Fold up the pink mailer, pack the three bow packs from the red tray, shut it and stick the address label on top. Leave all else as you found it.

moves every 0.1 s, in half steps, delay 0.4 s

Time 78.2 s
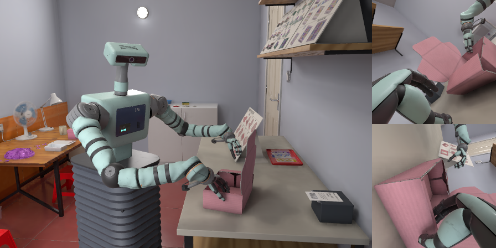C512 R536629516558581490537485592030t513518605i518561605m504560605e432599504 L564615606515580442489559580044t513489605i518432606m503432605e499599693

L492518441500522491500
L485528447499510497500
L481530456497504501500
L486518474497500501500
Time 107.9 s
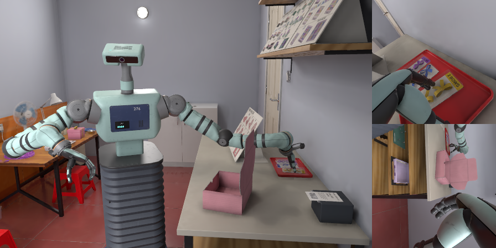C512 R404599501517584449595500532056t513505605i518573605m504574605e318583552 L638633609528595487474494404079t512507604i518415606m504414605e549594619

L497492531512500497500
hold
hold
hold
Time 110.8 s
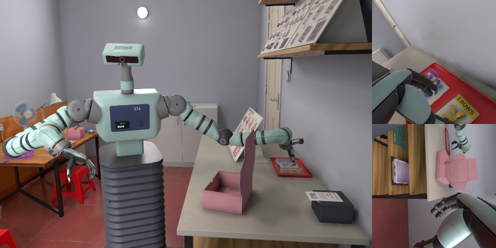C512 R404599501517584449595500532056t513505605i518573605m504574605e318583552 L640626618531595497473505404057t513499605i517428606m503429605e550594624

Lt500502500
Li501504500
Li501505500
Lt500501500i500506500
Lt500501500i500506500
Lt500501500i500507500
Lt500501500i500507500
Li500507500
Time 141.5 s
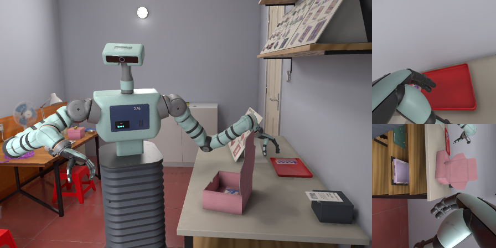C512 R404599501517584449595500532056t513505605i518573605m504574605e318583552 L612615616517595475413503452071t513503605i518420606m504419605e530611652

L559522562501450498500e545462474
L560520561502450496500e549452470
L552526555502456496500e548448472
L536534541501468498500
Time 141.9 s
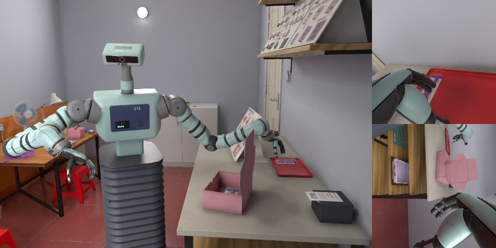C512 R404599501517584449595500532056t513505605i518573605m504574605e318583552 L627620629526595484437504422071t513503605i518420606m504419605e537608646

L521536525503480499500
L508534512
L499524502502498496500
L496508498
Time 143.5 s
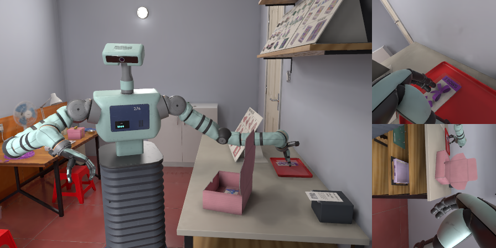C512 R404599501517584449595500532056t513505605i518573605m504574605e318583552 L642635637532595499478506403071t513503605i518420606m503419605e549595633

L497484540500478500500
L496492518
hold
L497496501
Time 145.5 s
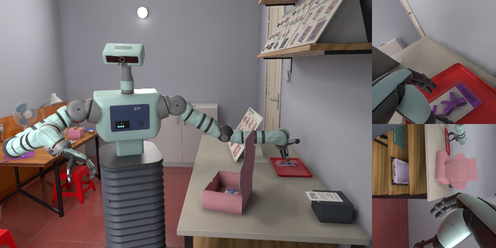C512 R404599501517584449595500532056t513505605i518573605m504574605e318583552 L641635645531595503493505400062t513498605i518423606m503423606e552592633

Lt499500500i500499500m500501500
Lt500492500i500503500m500502499
Lt501483499i500507500m500504499
Lt501479498i499512499m500506499
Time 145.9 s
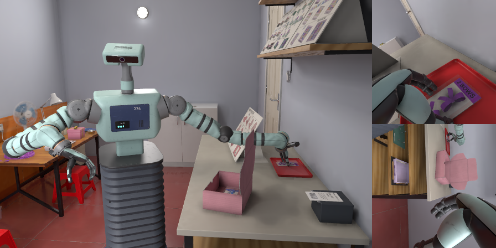C512 R404599501517584449595500532056t513505605i518573605m504574605e318583552 L641638645532595503493505400054t513495605i518428606m503428606e551592633

L497496501m500507499
Lt501480498i500514499m500509499
hold
L497492501
L497474501
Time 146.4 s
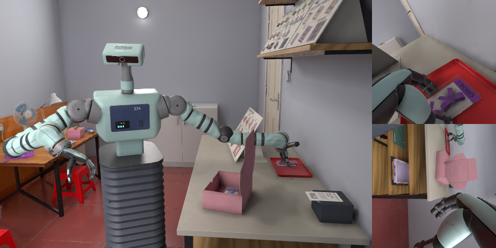C512 R404599501517584449595500532056t513505605i518573605m504574605e318583552 L641638645532595503493505400051t513493605i517429606m503429605e551592633

L497454501
L497446501
L498448499e505494504
L498466499
hold
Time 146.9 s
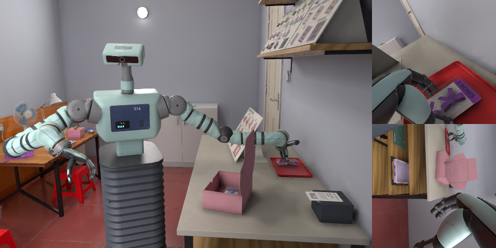C512 R404599501517584449595500532056t513505605i518573605m504574605e318583552 L641633645532595503493505400051t513493605i518430606m503430606e551593633

hold
hold
L479488479500522500500
L457480458500544500500
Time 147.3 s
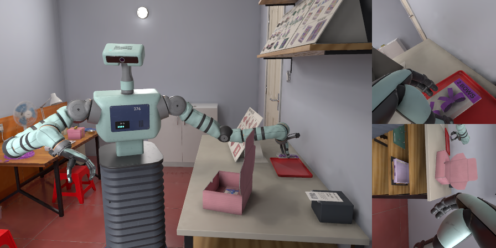C512 R404599501517584449595500532056t513505605i518573605m504574605e318583552 L641626645532595503493505400051t513493605i518430606m503430606e551592634

L449476452500550500500
L449476452500550500500
L450478451501550503500e459536532
L452480452499550502500e464526534
L452480452499550502500e468520532
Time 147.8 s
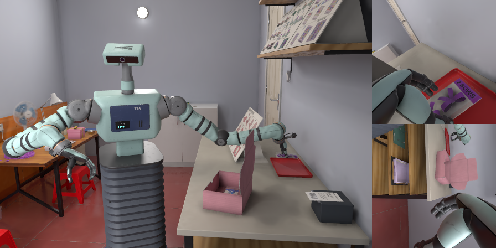C512 R404599501517584449595500532056t513505605i518573605m504574605e318583552 L636624640532595498477505403051t513493605i518430606m503430606e546600637

L450478451499550502500
L447478452499552502500
L445478453499552502500
L437476456498550504500e479508528
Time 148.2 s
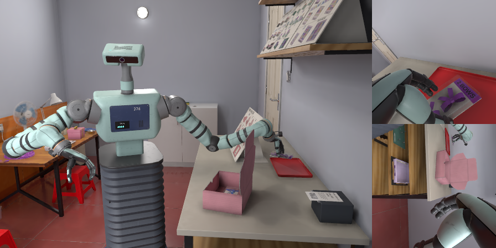C512 R404599501517584449595500532056t513505605i518573605m504574605e318583552 L626620628529595487443506418051t513493605i518430606m503430606e536609644

L431478459497550505500e479506528
L425478461498550508500e480506524
L423478461498552508500
L423476461498552508500
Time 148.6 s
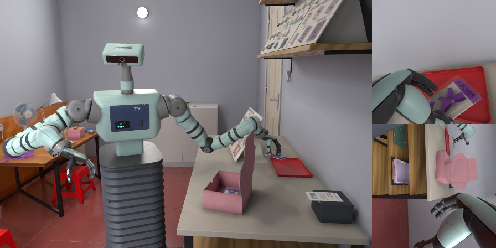C512 R404599501517584449595500532056t513505605i518573605m504574605e318583552 L612615616520595477414506450051t513493605i518430606m503430606e529612652

L423476461498550508500
L423478461498550508500
L422480460498550508500
L424482454497546505500
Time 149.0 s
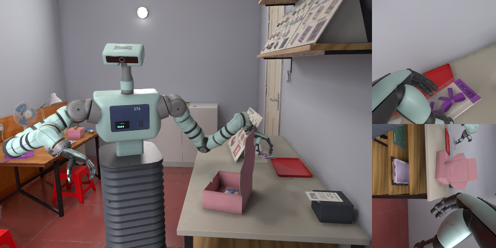C512 R404599501517584449595500532056t513505605i518573605m504574605e318583552 L598611608508596472402502481051t513493605i518430606m503430606e526613656

L429486448497540505500e510494498
L438496434498528504500e511502476
L444504420498514499500e508512458
L448510412497506497500e504520443
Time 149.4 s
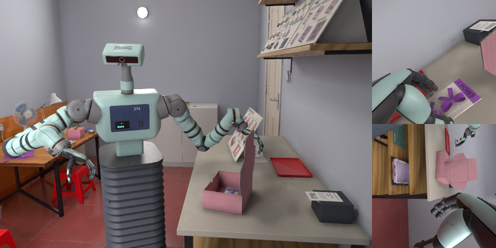C512 R404599501517584449595500532056t513505605i518573605m504574605e318583552 L580607598492596472402498519051t513493605i518430606m503430606e525612660

L449514409497502497500e498522433
L450514407495500496500e493520429
L450514407495500496500
L450514407495500496500
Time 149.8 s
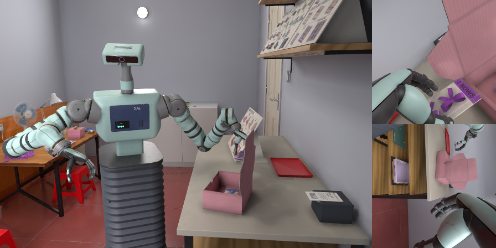C512 R404599501517584449595500532056t513505605i518573605m504574605e319583552 L566606584486595473408497539051t513493605i518430606m503430606e526613655

L453516410498500495500
L459524422497500497500
L467536438497500497500
L482556467
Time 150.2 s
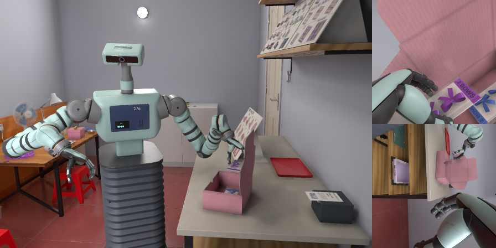C512 R404599501517584449595500532056t513505605i518573605m504574605e318583552 L555610563489595472408501539051t513493605i518430606m503430606e525617640

L494570493
L500562504497500501500e503498541
L502544505t501479497i499512498
L503522503
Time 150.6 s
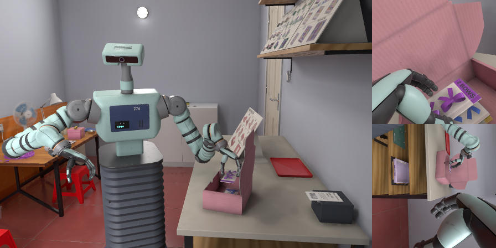C512 R404599500517584449595500532056t513505605i518573605m504574605e318583552 L546616545493595471408505539051t513493605i518430606m503430606e522619627

hold
hold
hold
hold
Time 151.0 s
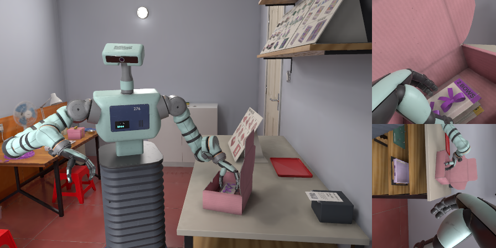C512 R404599501517584449595500532056t513505605i518573605m504574605e318583552 L545630543493595470408505539050t513493605i518430605m503430606e522619635

hold
L501498503
L502500501
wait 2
Lt500485499i500509500m501506499
Lt500495500i500503500m500502500
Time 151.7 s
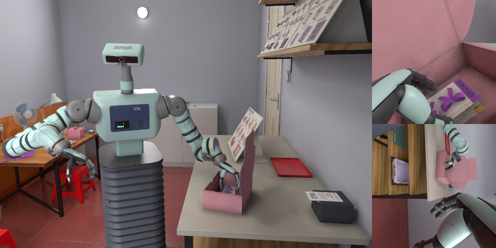C512 R404599501517584449595500532056t513505605i518573605m504574605e318583552 L545631544493595470408505539050t513493605i518430605m503430606e522619635

L501498503t500501500i500499500m500499500
Lt500501500i500499500m500499500
Lt500501500i500498500m500498500
Lt500502500i500498500m500497500
Lt500505500i500494500m500494500
Lt500507500i500492500m500492500
Lt499505500
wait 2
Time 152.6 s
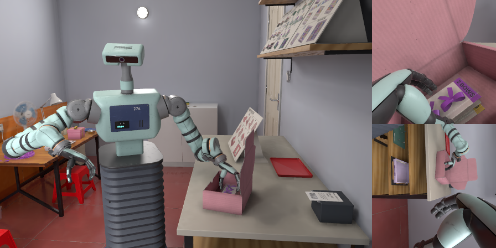C512 R404599501517584449595500532056t513505605i518573605m504574605e318583552 L546631544493595470408505539057t513496605i518427605m503427606e522619635

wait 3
L499490502
L499456502
L502422505
L509418519
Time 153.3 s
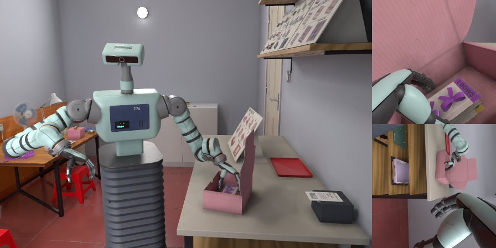C512 R404599501517584449595500532056t513505605i518573605m504574605e318583552 L546631544493595470408505539070t513502605i518419605m503420606e522619635

L517430539501500503500e510494487
L534450570504500506500
L545470598504500506500
L551478609503502508500
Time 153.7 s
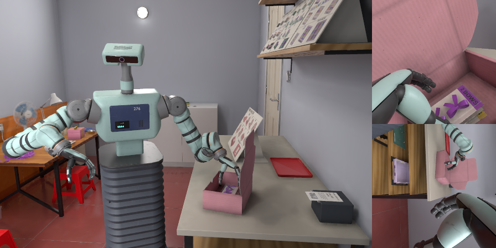C512 R404599501517584449595500532056t513505605i518573605m504574605e318583552 L546622544493595469408505539070t513502605i518419605m503420606e522620631

L552478612505502509500
L552478612505500509500
L554478608506500507500
L559484597507500503500e507474561
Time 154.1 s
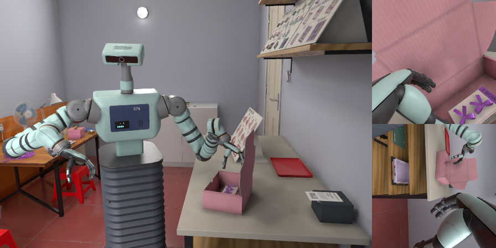C512 R404599500517584449595500532056t513505605i518573605m504574605e318583552 L552611558489595471408502539070t513502605i518419605m503420606e524618636

L568492586511498501500e507480538
L583506564516494494500e514488508
L598518545521492488500e520494485
L606524533523492484500e523494473
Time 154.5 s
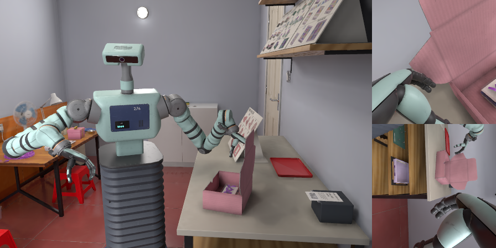C512 R404599501517584449595500532056t513505605i518573605m504574605e318583552 L564606582483595473409495540070t513502605i518419605m503420606e527613654

L607528525524492482500
L604532517525492483500
L601532509527492484500
L594536492528494487500
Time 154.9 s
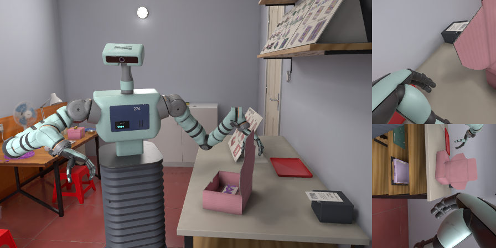C512 R404599501517584449595500532056t513505605i518573605m504574605e318583552 L582608597487598483407494537070t513502605i518419605m503420606e530610657

L588540476529494489500
L584542470531494490500
L581542467531496490500
L581542467530496492500
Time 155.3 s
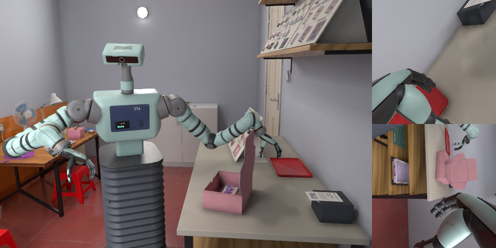C512 R404599501517584449595500532056t513505605i518573605m504574605e318583552 L609616601498600504405497530070t512502605i518419605m503420606e539604648

L575538471528496491500
L545520483517498492500
L515500496
L501494503500502496500
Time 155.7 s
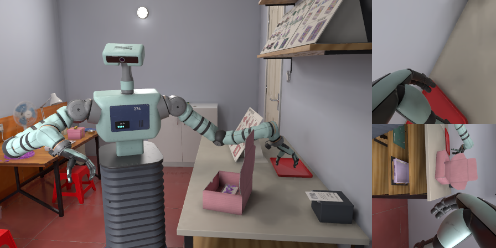C512 R404599501517584449595500532056t513505605i518573605m504574605e318583552 L625625596502597525404495526070t513502605i518419605m503420606e547598638

hold
L497500501t500498500i500503500m500502500
L496518500501502498500t500496500i500505500m500504500
L495532502500504496500t500496500i500505500m500504500
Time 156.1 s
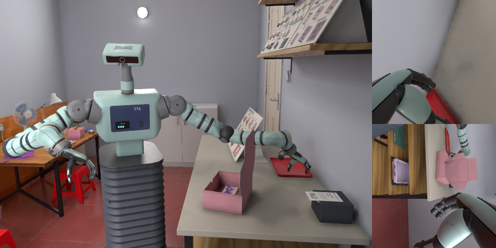C512 R404599501517584449595500532056t513505605i518573605m504574605e318583552 L636631592504593537403495524070t512502605i518419605m503420606e552591626

L498528514500502496500t500496500i500504500m500505500
L500514529503500497500t500499500i500501500m500500499
L502504547505500498500t500492500i500505500m500502499
L505498562507500499500t500499500i500501500m500502500
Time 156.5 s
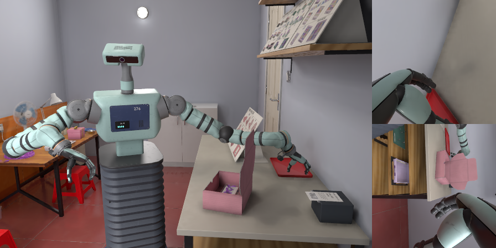C512 R404599501517584449595500532056t513505605i518573605m504574605e318583552 L636633592506593537403496525066t513500605i518422605m503421606e552591626

L506498569510500498500t500495500i500504500
L509500572510500498500t500501500i500499500
L509498572510500498500
L509498572512500499500
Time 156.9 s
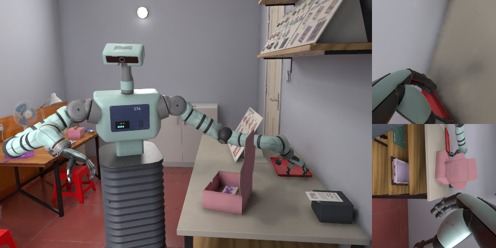C512 R404599501517584449595500532056t513505605i518573605m504574605e318583552 L637637600508591540403498525056t512495605i518427605m503425605e551593633

L507498571512500499500
L506498573510500498500
L507498571510500498500
L507498567510500498500m500499500
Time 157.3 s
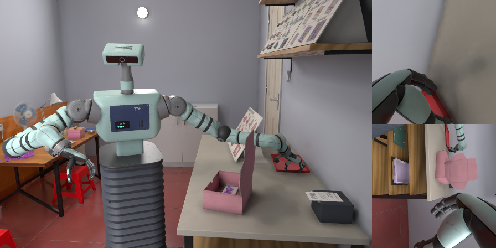C512 R404599501517584449595500532056t513505605i518573605m504574605e318583552 L639637616509588547403497525055t512495605i518427605m503427605e550592642

L504496553507498499500
L503492532504498500500
L498466490497500501500
L492442455491500500500
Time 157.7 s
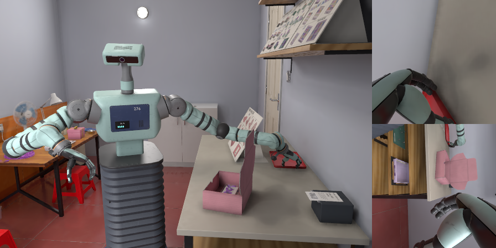C512 R404599501517584449595500532056t513505605i518573605m504574605e318583552 L640637630511584553403496525056t512495605i518427605m503427605e550591649

L493454464
hold
L498494499
hold
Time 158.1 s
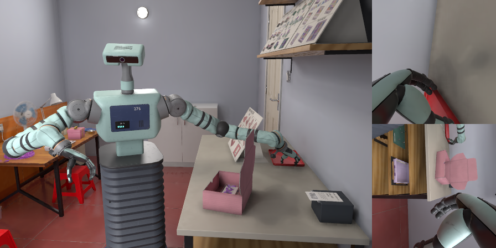C512 R404599501517584449595500532056t513505605i518573605m504574605e318583552 L641633634510584554403496525056t512495605i518427605m503426605e550589651

L493494497497502501500
L459480479486516507500e483504543
L422462464475532511500
L405454458473538512500
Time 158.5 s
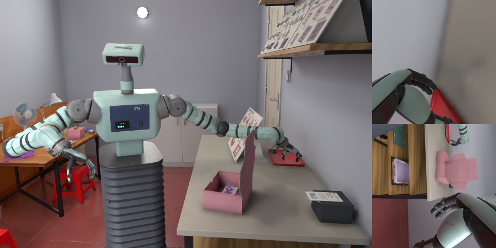C512 R404599501517584449595500532056t513505605i518573605m504574605e318583552 L641629630510584553403496525056t512495605i518427605m503426605e550589651

L403452458472538513500
L405454457471538515500
L408458456473538516500
L412464457478540519500
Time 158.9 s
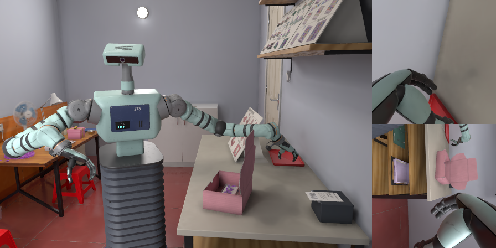C512 R404599501517584449595500532056t513505605i518573605m504574605e318583552 L632626625513590543407495537056t512495605i518427605m503426605e546590660

L415468459484542521500
L417470460487542523500
L419472461492544523500e507480508
L421474462494546523500e513478501
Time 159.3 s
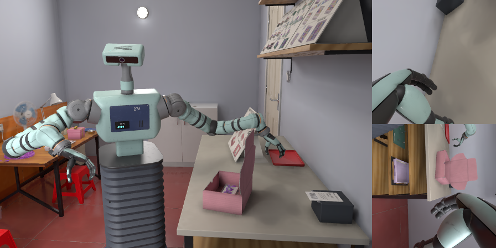C512 R404599501517584449595500532056t513505605i518573605m504574605e318583552 L611616615513597520422498563056t512495605i518427605m503426605e538592671

L423474462495546524500e516476499
L423474462496546522500
L422474460494546522500
L423476458493544521500
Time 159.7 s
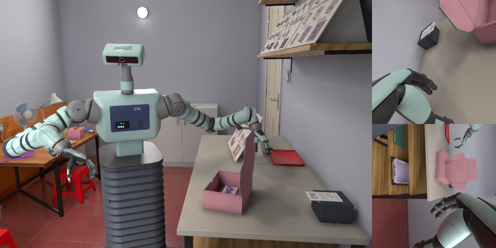C512 R404599501517584449595500532056t513505605i518573605m504574605e318583552 L593610605503600508447494585056t512495605i518427605m503426605e537589675

L425478457494544517500e522490475
L433480449492544507500
L440484444489542495500
L445488437485542484500
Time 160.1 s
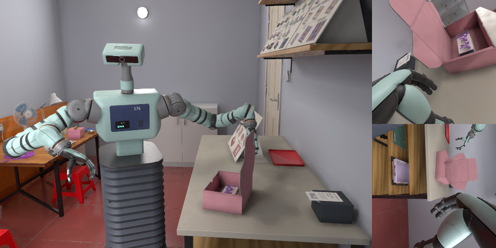C512 R404599501517584449595500532056t513505605i518573605m504574605e319583552 L576605596489599507480491598056t512495605i518427605m503426605e541583675

L450488435483540479500
L453490434482540476500e513526447
L452492432482540476500e512530440
L452492432482540476500e509528436
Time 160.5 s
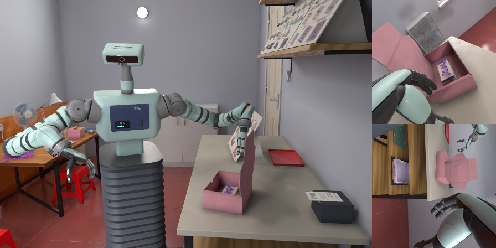C512 R404599501517584449595500532056t513505605i518573605m504574605e319583552 L561601585487599506513496599056t512495605i518427605m503426605e546582668

L453490434480540476500
L453490434480540476500
L453492434482540476500
L453492434482540476500
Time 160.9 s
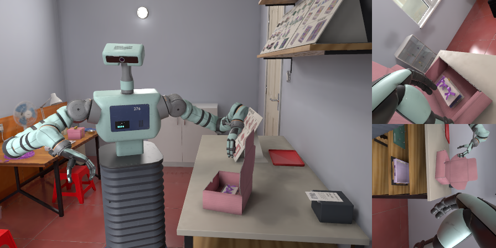C512 R404599501517584449595500532056t513505605i518573605m504574605e318583552 L551600570505600495543502590056t512495605i518427605m503426605e549587657

L458492439482536476500e494524431
L473494463487522485500
L490496489495508496500
hold
